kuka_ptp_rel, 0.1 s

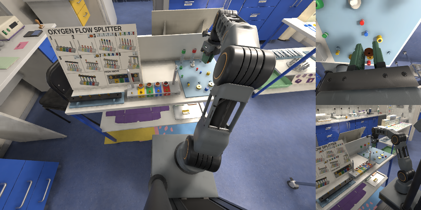R joints 14 25 74 0 80 -38, 549 -126 108, 0 -1 -100, 40 -92 1, 21. Torso joints 302. Base. Camera 8 166 495, 52 -1 -86, -1 -100 0

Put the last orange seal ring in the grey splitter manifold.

PTP_REL {A1 -2.01, A2 -2.51, A3 1.55, A4 -0.19, A5 0.78, A6 -1.41}
GRIP(17.0)
